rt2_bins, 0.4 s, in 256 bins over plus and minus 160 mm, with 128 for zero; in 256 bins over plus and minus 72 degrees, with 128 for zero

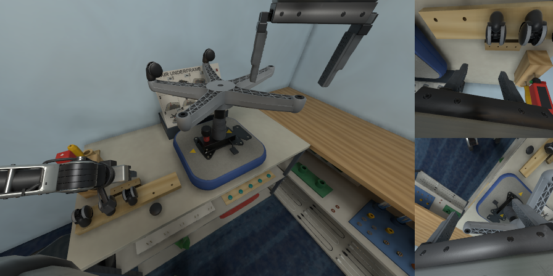R 395 -84 525, 0 0 -100, 0 100 0, 110. L 331 361 168, 48 20 -85, -38 93 1, 63. Base. Head 10 44. Camera 121 14 615, 71 13 -69, 17 -98 0

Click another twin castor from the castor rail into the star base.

0 128 128 128 128 128 128 0 98 121 98 127 128 150 108 128 128 128 128 128
